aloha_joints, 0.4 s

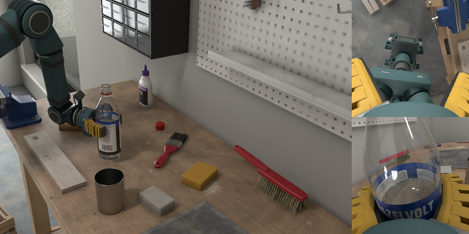R joints 36 45 -12 114 -104 94 -9, 272 -623 130, -51 -86 0, -86 51 0, 63. L joints -35 22 1 89 -17 82 40, 465 -14 426, 0 0 -100, 0 -100 0, 87. Torso joints 182. Camera -804 -752 714, 89 -6 -46, -5 -100 2
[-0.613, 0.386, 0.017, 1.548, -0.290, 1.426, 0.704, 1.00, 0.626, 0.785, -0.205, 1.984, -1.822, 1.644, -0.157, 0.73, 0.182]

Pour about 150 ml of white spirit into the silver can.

[-0.613, 0.386, 0.016, 1.548, -0.290, 1.425, 0.704, 1.00, 0.647, 0.682, -0.231, 1.982, -1.827, 1.605, -0.166, 0.62, 0.182]
